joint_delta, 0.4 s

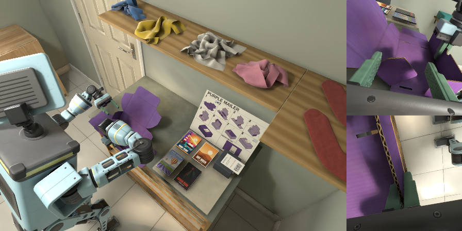R joints 109 20 -104 115 80 -78 6, 372 -39 865, 1 0 -100, -100 0 -1, 3. L joints 50 18 -5 84 98 -92 113, 520 140 940, -2 -98 -20, -100 1 6, 72. Torso joints 439. Base. Camera 103 -748 2015, 47 40 -79, 65 -76 1

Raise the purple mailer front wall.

R497500499494500501496497 L499487491502490513496500
